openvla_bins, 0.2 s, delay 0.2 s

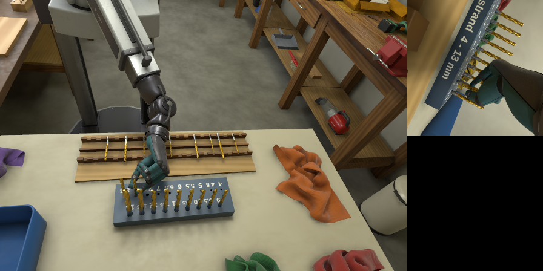R -173 132 635, -67 67 -32, 74 59 -33, 0, tips 20 35 123, 20 60 122, 6 29 74, -9 26 81, -17 28 71. Base. Camera 1468, 15 -64 -75

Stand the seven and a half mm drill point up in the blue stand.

138 119 131 137 128 125 0 128 128 128 128 128 128 128 128 128 128 128 128 128 128 128 128 128 128
